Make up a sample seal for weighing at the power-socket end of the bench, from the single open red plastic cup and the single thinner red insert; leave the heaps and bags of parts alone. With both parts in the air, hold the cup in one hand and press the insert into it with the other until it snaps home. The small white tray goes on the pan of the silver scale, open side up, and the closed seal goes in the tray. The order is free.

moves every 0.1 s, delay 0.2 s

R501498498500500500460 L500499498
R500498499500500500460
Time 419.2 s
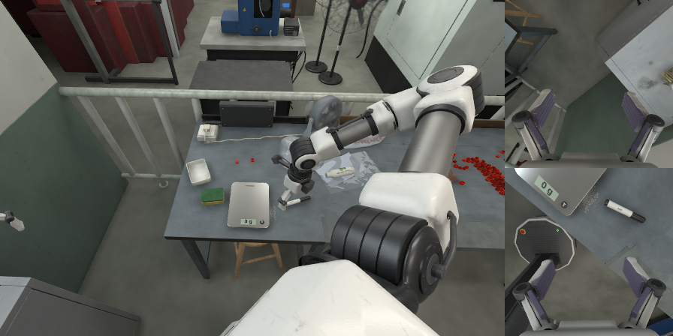C551 R536665351500600500573500568096e601567349 L350634302500600500427500432096e395536253

R497498501500499500460
R490498506500497499460
R479499511500495499476
R467499516500491499500
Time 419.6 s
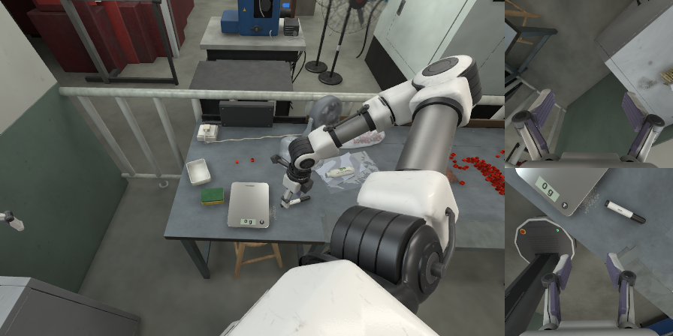C551 R534665353500600500572500569040e592558354 L349634302500600500427500432096e394536253

R456499521500487499500
R451499524499483499500
R450499524499481499500
R454499523500481499500
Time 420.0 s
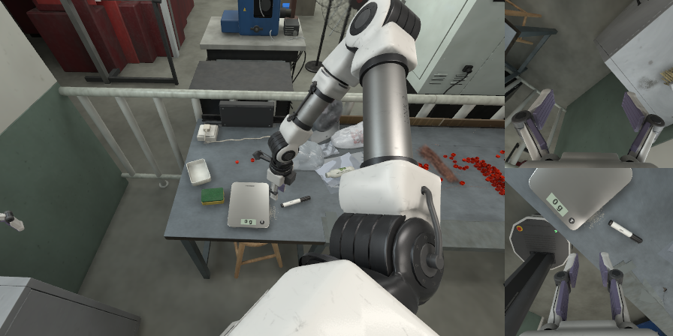C551 R519666361503600499560499580032e550539361 L350634302500600500427500432096e395536253

R458499521500482499500
R460499520500482499500
R460499521500481499500
R458499522500480499500
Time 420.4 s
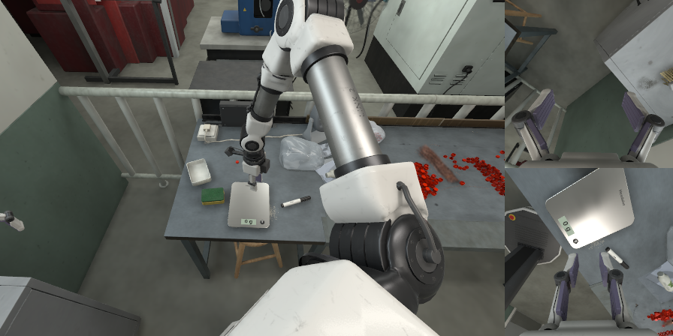C551 R504666369506600499541498591032e527537359 L350634302500600500427500432096e396536253

R455499523500478498500
R451499525500477498500
R449499526499477498500
R449499526499478499500
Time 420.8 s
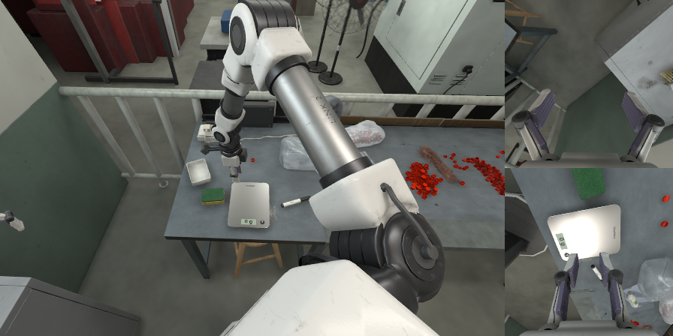C551 R483666380510599502509497600032e503542352 L350634302500600500427500432096e396536253

R449499527499478499500
R450499527500480499500
R451499526500482499500
R456499523500486499500
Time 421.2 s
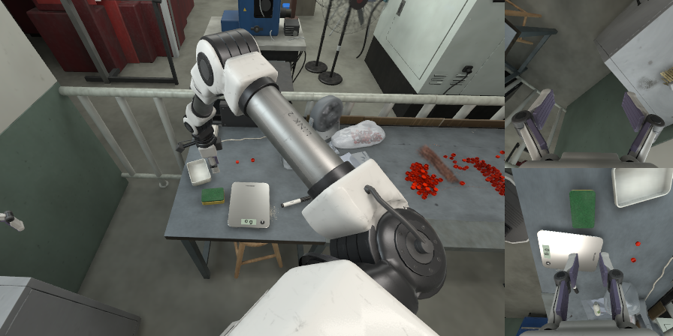C551 R465666390512599503482499598032e493550349 L350634302500600500427500432096e396536253

R463500520500490499500
R474499515501494500500
R486499510
R494498505
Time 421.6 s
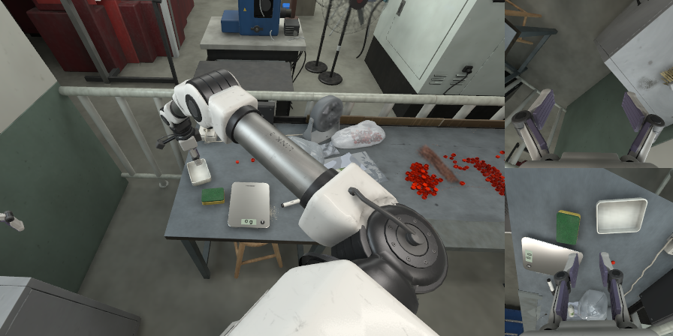C551 R447667399513599504464501593032e484570345 L351634302500600500427500432096e396536252

hold
hold
hold
hold
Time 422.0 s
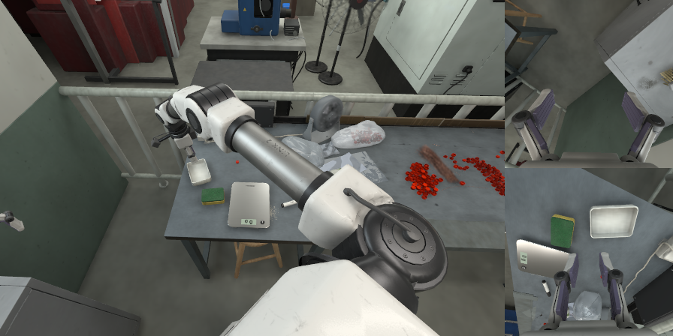C551 R444667401513599505463500593032e483573345 L350634302500600500427500432096e396536253

hold
R502498498
R503497497
R503497497500499500500
hold
R502498498500500500500
